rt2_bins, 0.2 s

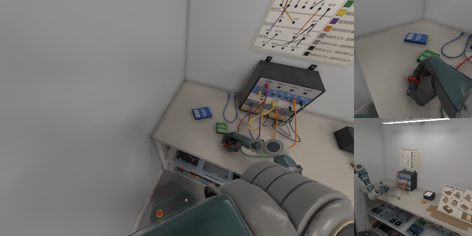R 267 -356 10, 12 58 -81, 98 -20 0, 0, tips 18 35 107, 19 55 107, 7 45 63, -10 43 56, -22 42 51. Base. Camera 116 -32 632, 54 -21 -82, -37 -93 0

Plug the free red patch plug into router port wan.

0 128 128 138 128 128 128 255 127 124 130 126 132 130 128 128 127 128 128 128 128 128 128 128 128 128
